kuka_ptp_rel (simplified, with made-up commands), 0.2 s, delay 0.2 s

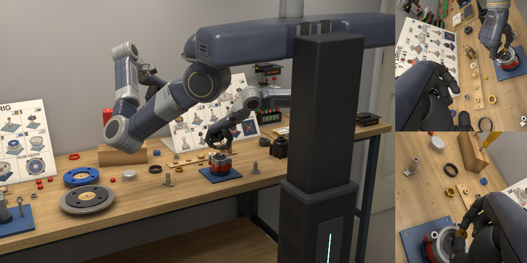R joints 37 51 -99 104 30 -59 35, 428 5 103, 1 1 -100, 76 64 2, 4, tips 18 33 106, 18 59 108, 6 45 64, -10 42 57, -21 41 52. L joints 45 58 -46 89 78 -100 -43, 490 199 274, 0 0 -100, -31 95 0, 16, tips 17 -25 106, 17 -69 107, 6 -44 75, -10 -40 66, -21 -39 59. Torso joints 670. Base. Camera -897 683 743, 85 -38 -36, -42 -91 -2

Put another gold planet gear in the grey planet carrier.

R: PTP_REL {A1 0.72, A2 -1.38, A3 -1.34, A4 -1.13, A5 -1.64, A6 1.67, A7 -0.16}
R: GRIP(0.0)
L: GRIP(16.1)
